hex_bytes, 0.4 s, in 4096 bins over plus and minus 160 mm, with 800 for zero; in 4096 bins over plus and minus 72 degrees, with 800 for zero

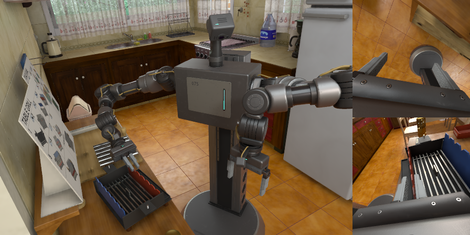R -238 671 870, 57 44 -69, -77 0 -63, 17. L 184 580 632, -6 100 -2, -69 -3 72, 110. Base. Camera 785, -4 45 89, 100 8 0

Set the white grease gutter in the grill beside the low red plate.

7FF8BE4B274A78E8C9D94800800800800800800000800800800
